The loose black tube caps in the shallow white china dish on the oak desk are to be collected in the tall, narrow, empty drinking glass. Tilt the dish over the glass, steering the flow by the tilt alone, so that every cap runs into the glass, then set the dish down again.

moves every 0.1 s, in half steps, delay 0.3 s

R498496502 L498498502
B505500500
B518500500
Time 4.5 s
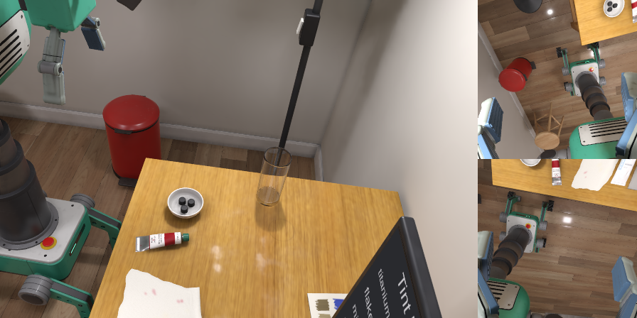C545 R454583363500600500487500401116e388541311 L482566456500600500487500401116e418530510

R502500502 B530500500
B534500500
B526500500
B512500500
hold
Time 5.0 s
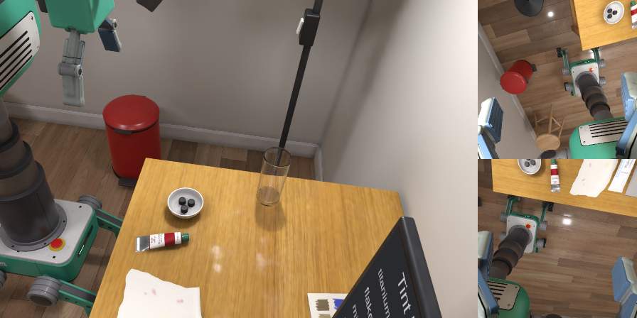C545 R460582362501600500487500401116e395541310 L488565455500600500487500401116e425530509

hold
hold
hold
hold
hold
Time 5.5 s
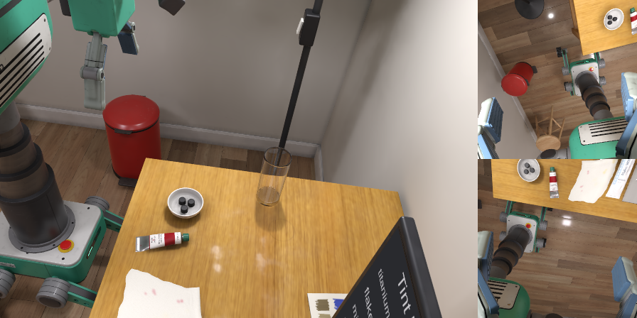C545 R466582362500600500487500401116e402540309 L494565454500600500487500401116e432530508

R496500504
R504522510500494500500
R512546520498488502500
R518568528498482504500
R520580534498476504500e554524512
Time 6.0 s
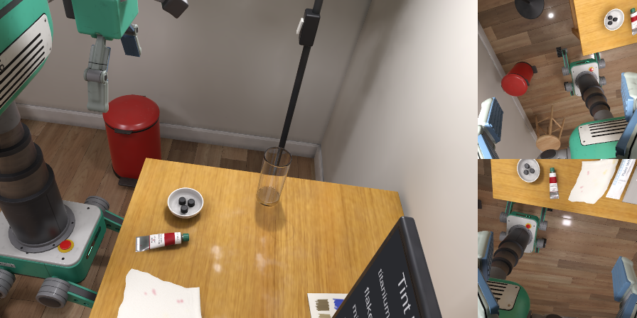C545 R468583362500600500487500401116e402541309 L495566454500600500487500401116e432530508

R522586536496470504500e560530516
R522584536496468506500e560530522
R520580534496466506500e558530524
R518574532498466506500e556530524
R516570530498466506500e554532526
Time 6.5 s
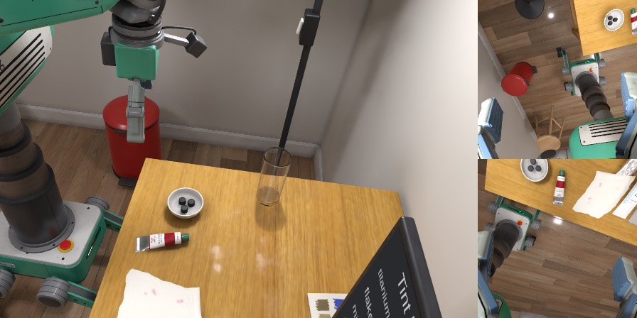C545 R473605370496600497510497401116e413545312 L495566454500600500487500401116e432530508

R516568528496466504500e550534528
R516566526496466504500
R516564524496466506500
R516562524496464506500
R514562524498464506500
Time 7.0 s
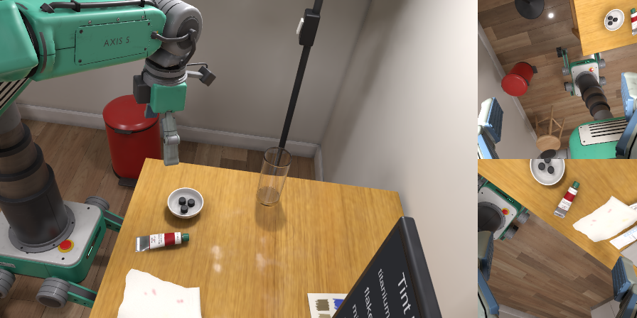C545 R478624377492599492539496408116e428554319 L496566454500600500487500401116e432530508

R514562522498466506500e542542528
R512562520496466504500e540544528
R512562520496466504500e538544530
R512564520496466506500e536546532
R510568518496466506500e534548534
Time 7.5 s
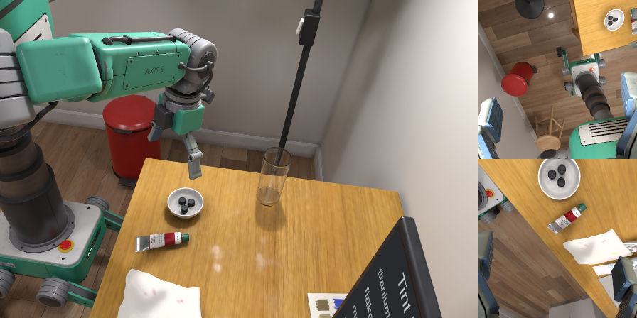C545 R484644384489598485570497428116e439563328 L496566454500600500487500401116e432530508

R510572516496466504500e530550532
R508574514498472504500
R506570510498478504500
R502554506
R500536502
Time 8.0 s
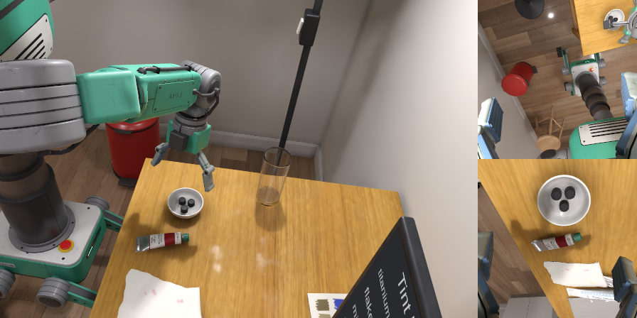C545 R487664389489597477589499455116e448575336 L496566454500600500487500401116e432530508

R498516500502500498500
R498504500
hold
hold
L498498500
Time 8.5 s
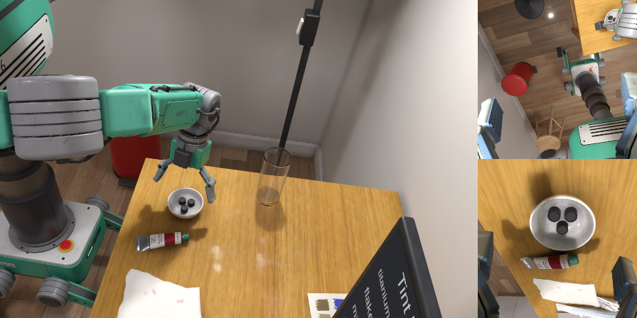C545 R488676390490597476592500461116e452583341 L496566454500600500487500401116e432530508

hold
R496494498
hold
R496494498
hold
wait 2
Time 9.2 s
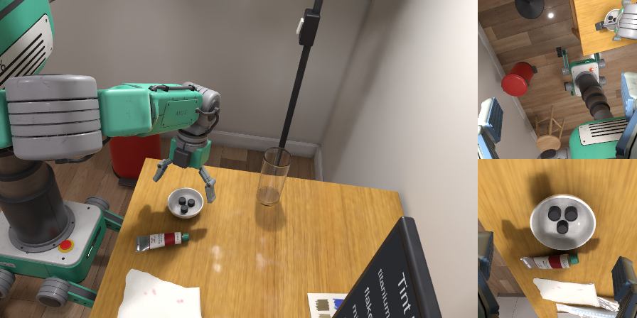C545 R488675390490597476592500461116e452582340 L496566454500600500487500401116e432530508

R500516500500500500497e508522502
R502536498500500500493e512534506
R502550498e512538510
R500552498500500500491e512540512
R500540500
R498526500
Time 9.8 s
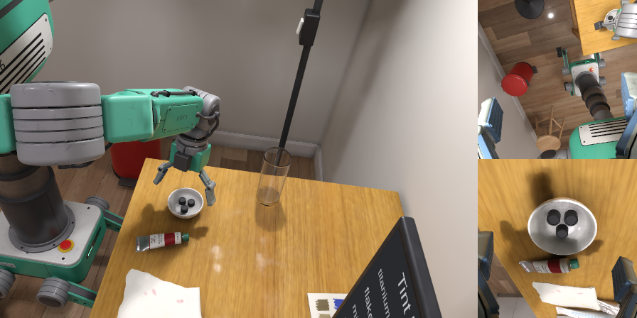C545 R488679390490597476592500461116e453585341 L496566454500600500487500401116e432530508

R498512500
hold
hold
R498496498500500500460
R498496498500500500460
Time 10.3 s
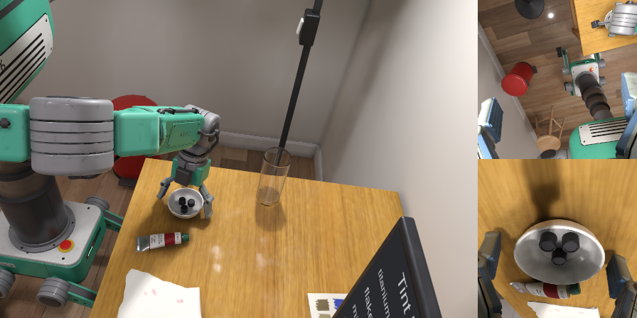C545 R489689390489597476592500461107e455592343 L496566454500600500487500401116e432530508

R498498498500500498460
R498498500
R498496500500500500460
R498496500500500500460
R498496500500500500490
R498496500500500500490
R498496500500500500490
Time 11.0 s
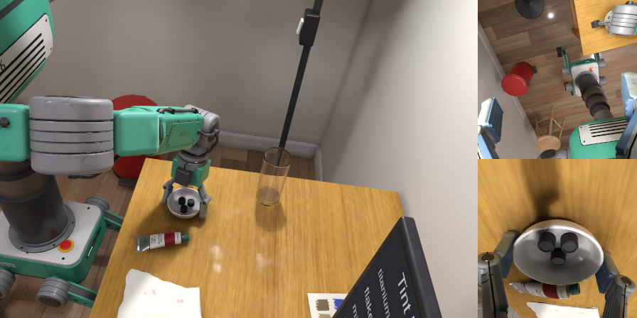C545 R489689390490597476592500461083e455591343 L496566454500600500487500401116e432530508

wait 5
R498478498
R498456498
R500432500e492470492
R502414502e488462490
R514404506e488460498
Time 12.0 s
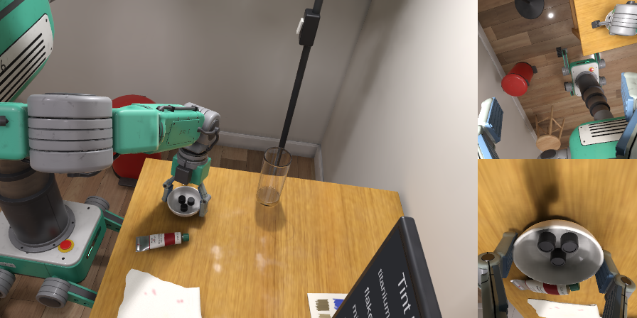C545 R489688390490597476592500461083e454590343 L496566454500600500487500401116e432530508

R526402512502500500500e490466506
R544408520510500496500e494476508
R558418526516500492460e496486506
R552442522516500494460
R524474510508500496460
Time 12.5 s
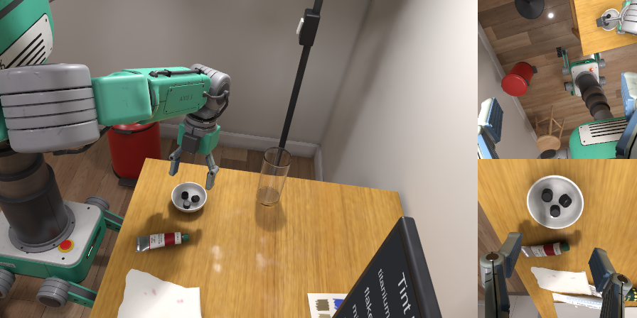C545 R494663392491597478592500461073e451579341 L496566454500600500487500401116e432530508

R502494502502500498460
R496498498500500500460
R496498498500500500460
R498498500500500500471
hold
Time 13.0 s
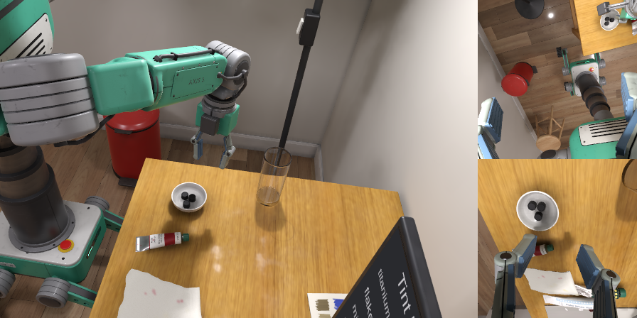C545 R502653396494599486592500461035e450577342 L496566454500600500487500401116e432530508

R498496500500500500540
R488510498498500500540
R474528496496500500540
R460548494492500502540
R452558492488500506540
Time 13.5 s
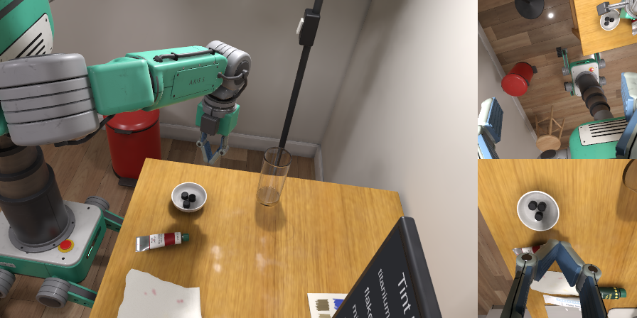C545 R502653396494599486592500461000e450577342 L496566454500600500487500401116e432530508

R456564494488500506540e512530512
R470562496492500504540e514536512
R484550498496500502537e512532510
R494534498498500500500
R496518498
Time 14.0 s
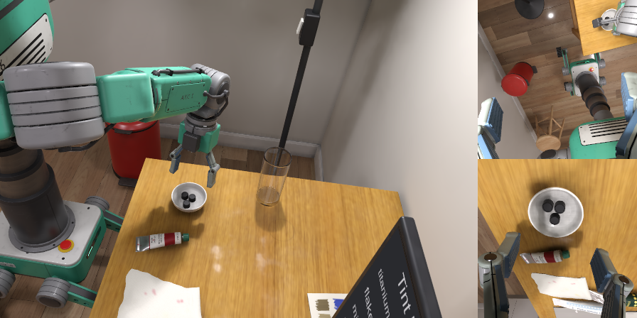C545 R492669395491597477592500461091e452580343 L496566454500600500487500401116e432530508

hold
hold
R498514500500500500497
R498534500500500500493
R498548500
